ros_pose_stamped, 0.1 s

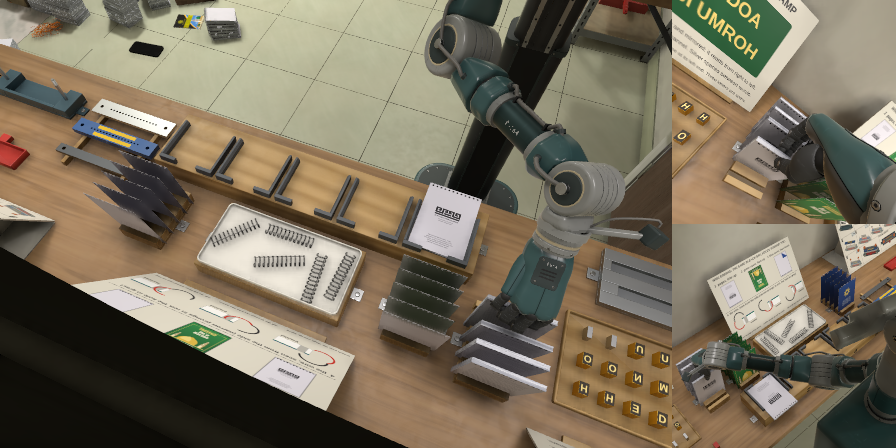R 634 79 154, -4 0 -100, 100 0 -4, 2, tips 15 38 124, 20 55 125, 5 55 125, -13 55 122, -27 53 109. Base. Camera 949 -110 817, -46 -18 -87, -38 93 1
pose: {position: {x: 0.6340, y: 0.0794, z: 0.1542}, orientation: {x: -0.706, y: -0.708, z: 0.013, w: 0.012}}
gripper: {position: 0.0016}
thumb: {thumb_x: 0.0150, thumb_y: 0.0384, thumb_z: 0.1241}
index: {index_x: 0.0200, index_y: 0.0549, index_z: 0.1248}
middle: {middle_x: 0.0050, middle_y: 0.0549, middle_z: 0.1251}
ring: {ring_x: -0.0130, ring_y: 0.0546, ring_z: 0.1220}
little: {little_x: -0.0271, little_y: 0.0531, little_z: 0.1089}
base: {forward: 0.0000, left: 0.0000, turn_left: 0.000}

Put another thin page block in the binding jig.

pose: {position: {x: 0.6348, y: 0.0794, z: 0.1571}, orientation: {x: -0.708, y: -0.706, z: 0.013, w: 0.012}}
gripper: {position: 0.0000}
thumb: {thumb_x: 0.0210, thumb_y: 0.0806, thumb_z: 0.0988}
index: {index_x: 0.0197, index_y: 0.0332, index_z: 0.1134}
middle: {middle_x: 0.0050, middle_y: 0.0421, middle_z: 0.1188}
ring: {ring_x: -0.0119, ring_y: 0.0477, ring_z: 0.1191}
little: {little_x: -0.0271, little_y: 0.0528, little_z: 0.1088}
base: {forward: 0.0001, left: 0.0000, turn_left: 0.000}
